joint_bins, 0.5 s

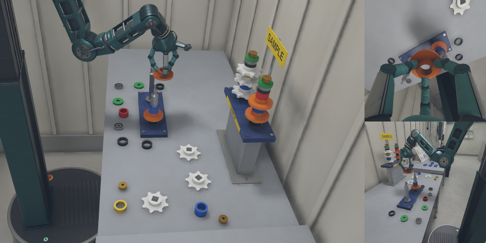R joints 18 10 119 27 -96 148, 452 -66 245, 1 1 -100, -91 -42 -1, 38, tips 0 -27 152, 25 14 152, -23 13 152. Torso joints 831. Base. Camera 158 -1297 995, 24 75 -62, 97 -24 9

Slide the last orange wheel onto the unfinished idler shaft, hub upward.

160 117 139 141 119 111 39 128 128 128 128 128 128 127 128 129 128 128 128 128
